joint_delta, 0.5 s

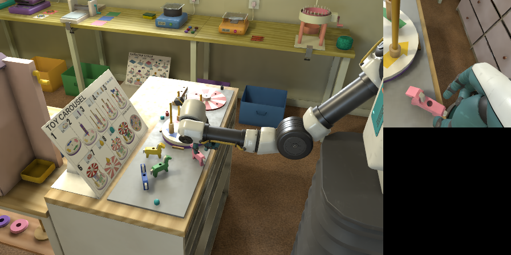R joints 33 -8 59 -32 -104 132, 510 -252 881, 22 5 -97, -61 -77 -17, 18, tips 15 23 125, 16 70 126, 6 44 74, -10 40 66, -21 40 59. Torso joints 449. Base. Camera 269 665 1652, 24 -78 -58, -96 -29 0

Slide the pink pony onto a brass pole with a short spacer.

R498503446508549528499t500500500i500500500m500500499r500500500l500500499 B500500500
